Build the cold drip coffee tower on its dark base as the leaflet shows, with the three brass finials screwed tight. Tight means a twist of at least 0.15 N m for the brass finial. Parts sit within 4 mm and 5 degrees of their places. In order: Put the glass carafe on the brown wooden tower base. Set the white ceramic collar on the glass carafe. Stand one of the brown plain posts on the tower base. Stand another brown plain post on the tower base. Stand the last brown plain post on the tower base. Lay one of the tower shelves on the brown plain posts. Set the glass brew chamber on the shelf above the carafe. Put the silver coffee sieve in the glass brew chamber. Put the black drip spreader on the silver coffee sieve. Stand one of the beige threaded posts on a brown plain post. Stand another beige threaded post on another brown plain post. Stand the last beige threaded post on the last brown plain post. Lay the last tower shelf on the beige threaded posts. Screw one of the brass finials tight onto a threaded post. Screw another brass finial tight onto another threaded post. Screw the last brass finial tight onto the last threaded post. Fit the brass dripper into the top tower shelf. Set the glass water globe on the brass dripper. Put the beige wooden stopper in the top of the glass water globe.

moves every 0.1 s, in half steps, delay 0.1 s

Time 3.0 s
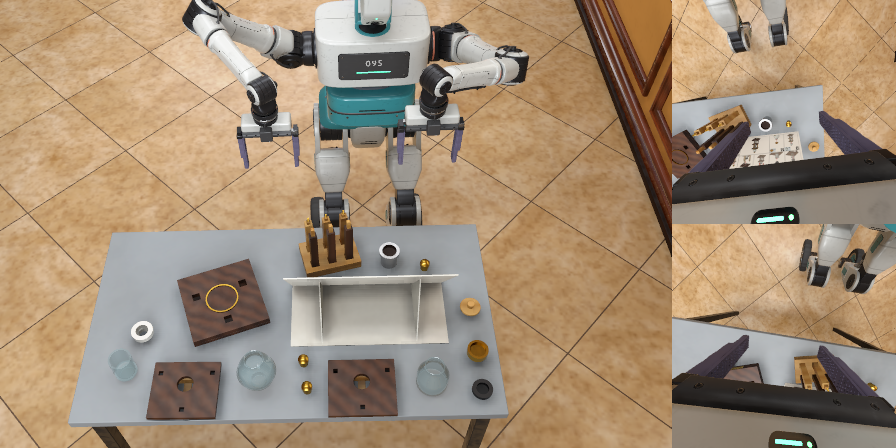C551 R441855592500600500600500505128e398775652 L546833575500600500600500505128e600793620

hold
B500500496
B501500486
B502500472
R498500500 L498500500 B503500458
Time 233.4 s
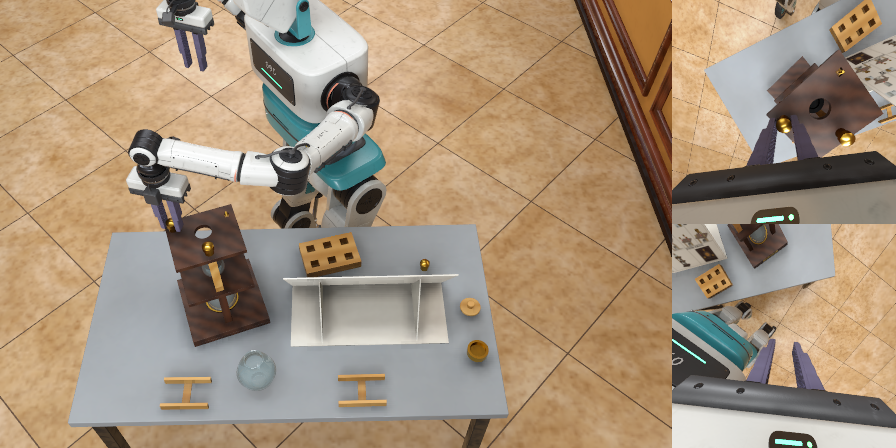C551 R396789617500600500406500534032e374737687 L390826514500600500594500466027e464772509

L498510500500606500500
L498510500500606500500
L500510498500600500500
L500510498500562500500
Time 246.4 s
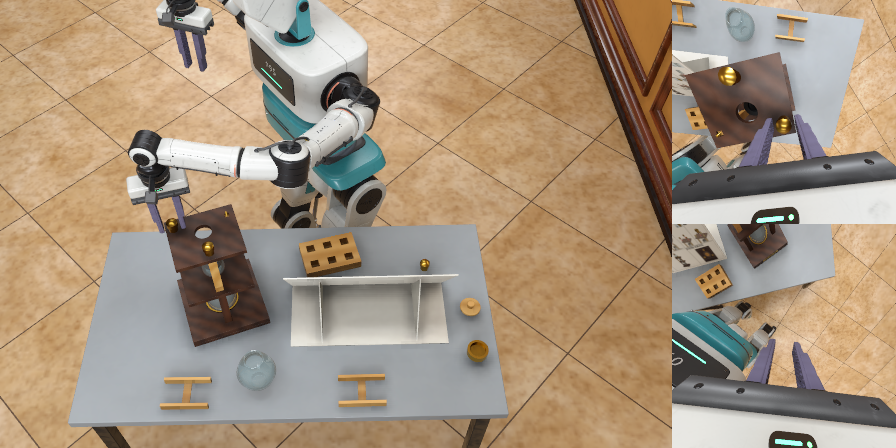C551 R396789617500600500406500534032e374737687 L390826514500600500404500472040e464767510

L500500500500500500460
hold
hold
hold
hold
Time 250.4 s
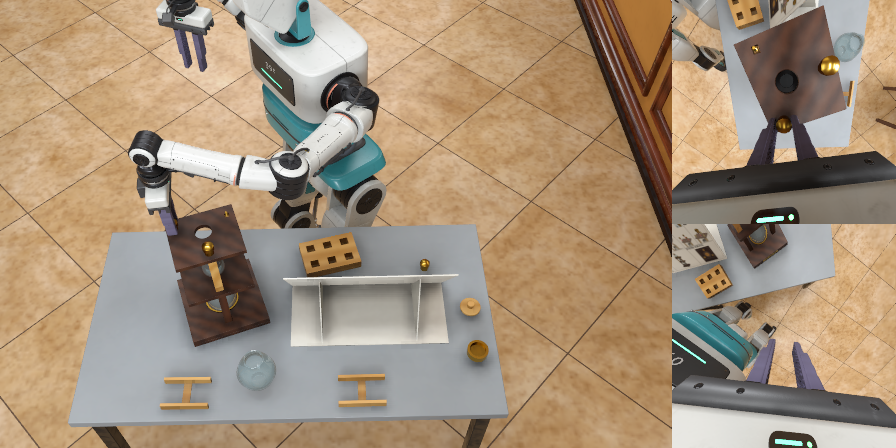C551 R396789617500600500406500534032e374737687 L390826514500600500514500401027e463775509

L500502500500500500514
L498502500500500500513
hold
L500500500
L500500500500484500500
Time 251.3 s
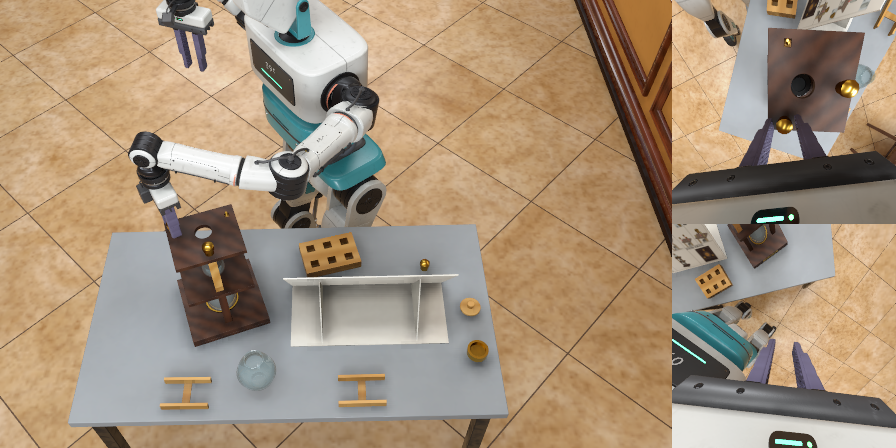C551 R396789617500600500406500534032e374737687 L389827514500600500568500426040e463775509

L500500500500396500500
L500498500500394500500
L500498500500394500500
L500500500500396500500
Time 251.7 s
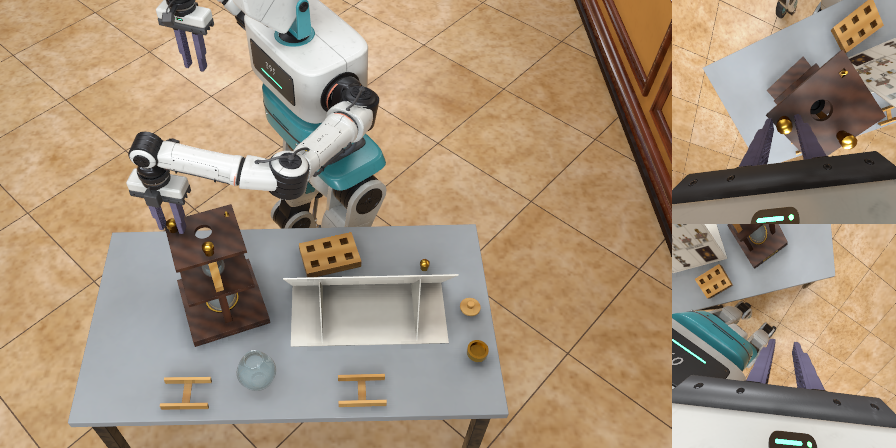C551 R396789617500600500406500534032e374737687 L389827514500600500599500488040e463775509

L500500500500396500500
L500500500500394500500e504490500
L500500500500394500500
L500500500500396500500
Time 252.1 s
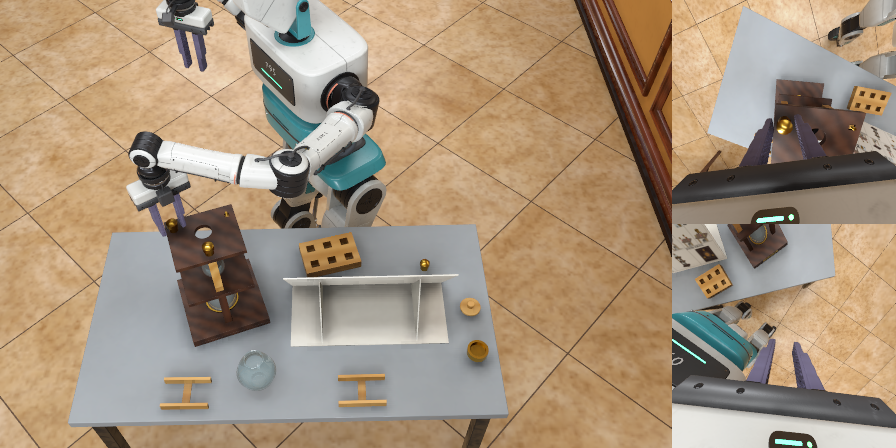C551 R396789617500600500406500534032e374737687 L390827514500600500577500564040e463773509

L500500500500396502500
L500498500500394502500
L500498500500394500500
L500500500500396498500
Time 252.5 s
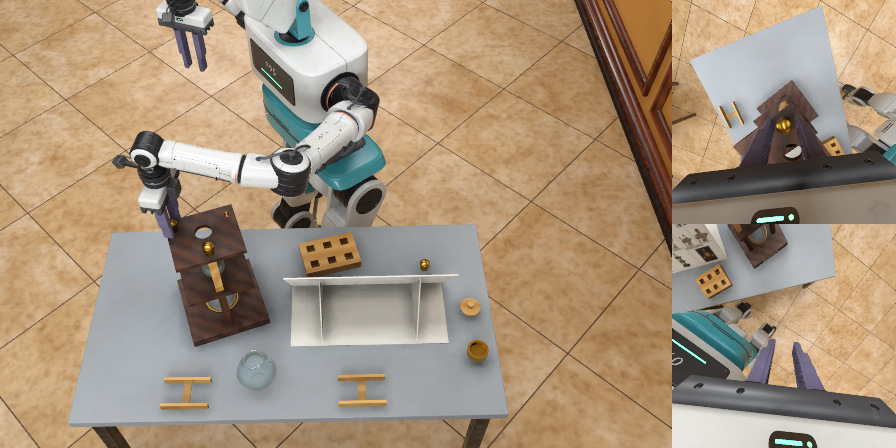C551 R396789617500600500406500534032e374737687 L390827514499600500506500600040e464772509

L500500500500396500500
L500500500500396500500
L500500500500396500500e504488502
L500498500500394500500
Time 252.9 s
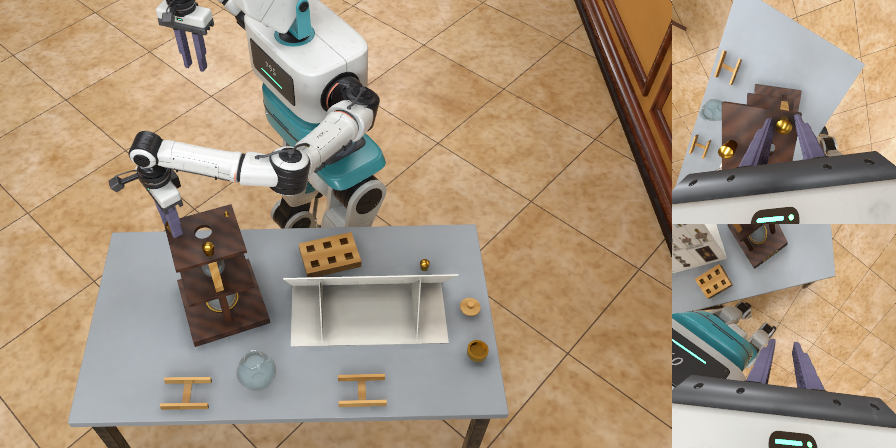C551 R396789617500600500406500534032e374737687 L390827514500600500425500566040e464770510

L500498500500394500500
L500500500500396500500
L500500500500396500500
L500498500500394500500
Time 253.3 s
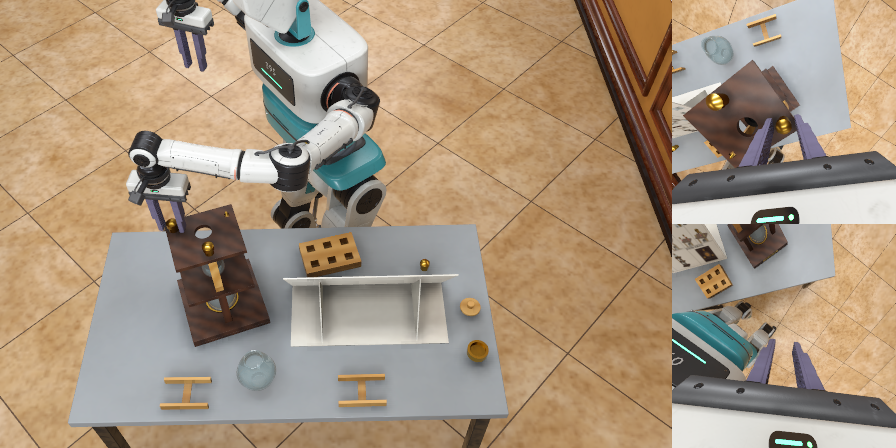C551 R396789617500600500406500534032e374737687 L389827514500600500400500501040e464769510

L500498500500394500500
L500500500500396500500
L500500500500396500500
L500500500500408500500
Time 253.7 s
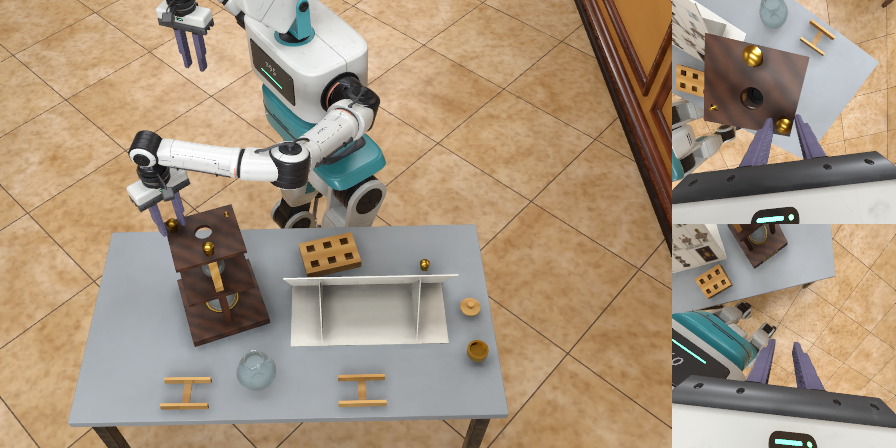C551 R396789617500600500406500534032e374737687 L390827514500600500430500428040e464768510

L500500500500442498500
L500500500500474498500
L500500500500492500500
hold
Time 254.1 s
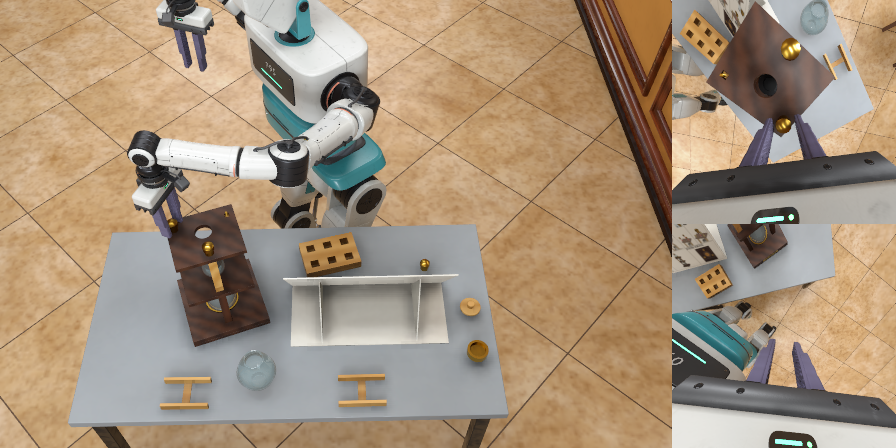C551 R396789617500600500406500534032e374737687 L389827514501600500463500407040e464767511

hold
L500500500500500500460
hold
hold
hold
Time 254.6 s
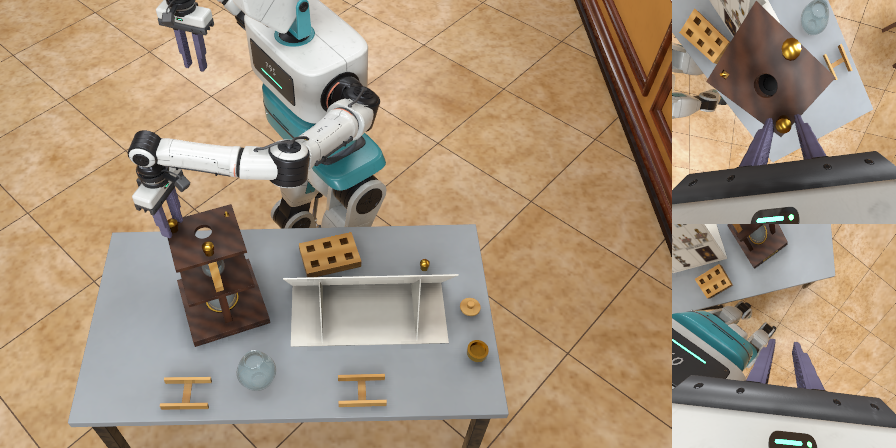C551 R396789617500600500406500534032e374737687 L389827514501600500463500407039e464767511

hold
hold
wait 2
L500500500500496500500
L500500500500494500500
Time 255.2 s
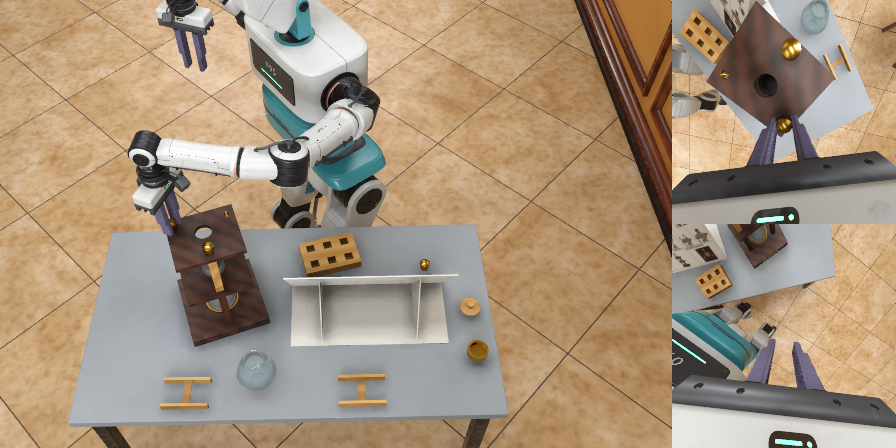C551 R396789617500600500406500534032e374737687 L389827514501600500464500407027e464767511

L500504500e504496500
L500508500500506500500e502496500
L500508500500542500500
L500508500502582500500
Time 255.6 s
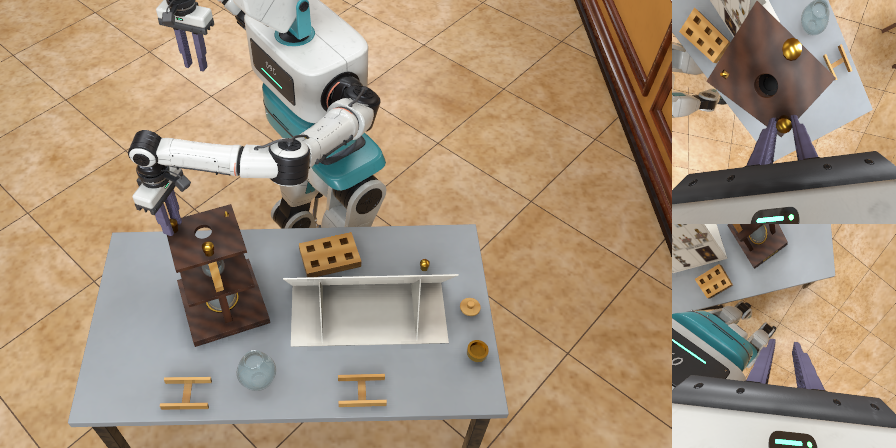C551 R396789617500600500406500534032e374736687 L390827514500600499452500412027e464766511

L500508498502600500500
L500508500500602500500
L500508500500602500500
L500508498500604500500
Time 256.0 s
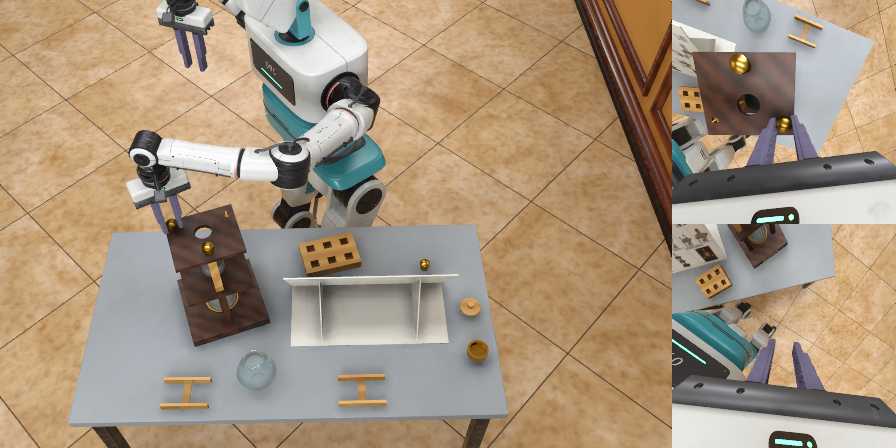C551 R396789617500600500406500534032e374737687 L389827514500600500408500461027e464768510

L500508498500604498500
L500508500500602498500
L500508500500602500500
L500508498500604500500
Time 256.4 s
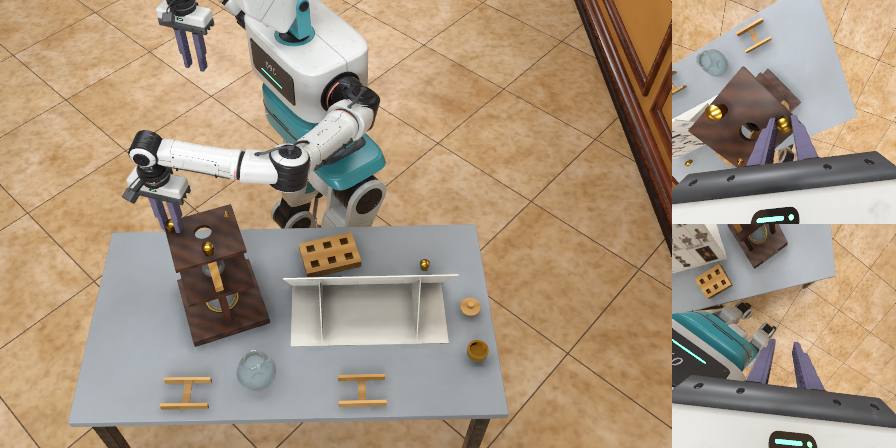C551 R396789617500600500406500534032e374737687 L389827514500600500411500546027e464770510

L500508498500604500500
L500508500500602500500
L500510500500602500500
L500510500500604500500
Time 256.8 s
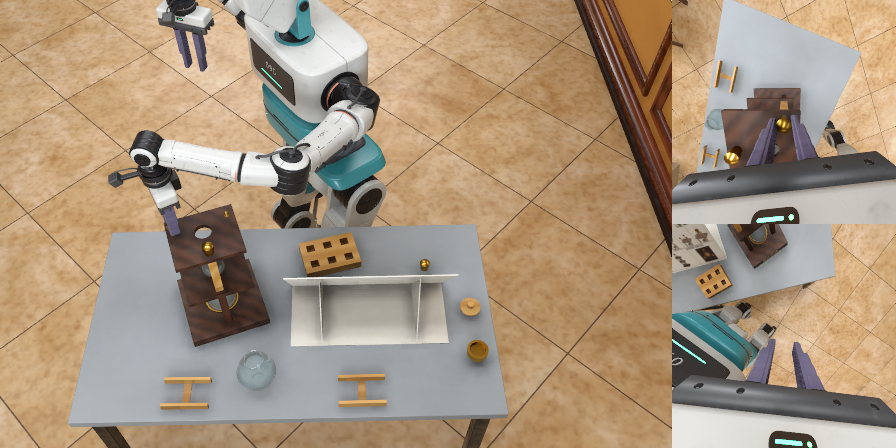C551 R396789617500600500406500534032e374737687 L390827514500600500470500595027e464772509

L498510500500604500500e500502500
L498510500500604500500
L500510500500604500500
L500510500500604500500
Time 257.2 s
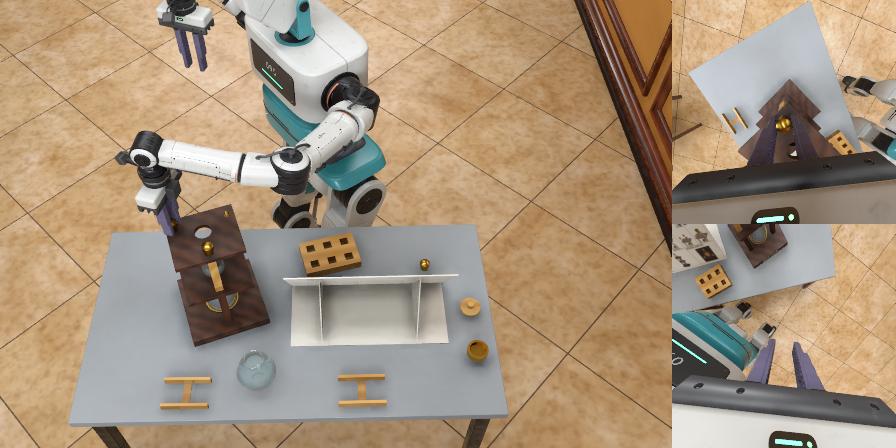C551 R396789617500600500406500534032e374737687 L390827514500600500547500588027e464772509

L500510500500602500500
L498510500500602500500
L498510500500604500500
L500510500500602500500
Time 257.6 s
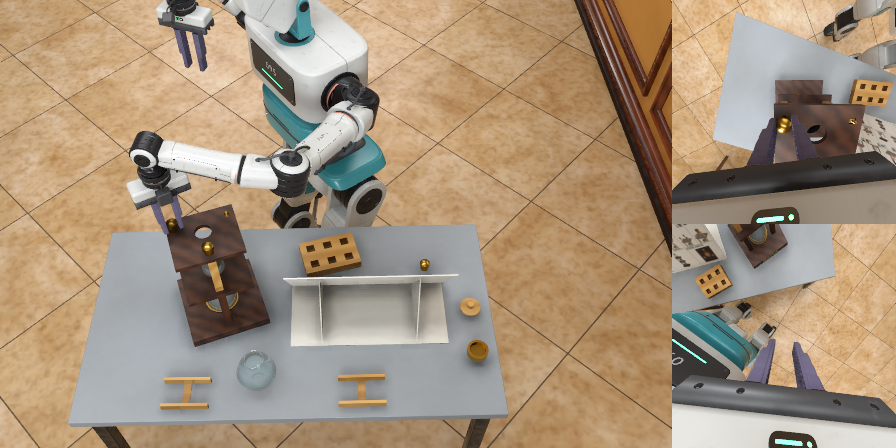C551 R396789617500600500406500534032e374737687 L389827514500600501595500530027e463774509

L500510500500586500500
L500510500500570500500
L500510500500558500500
L500510498500546500500
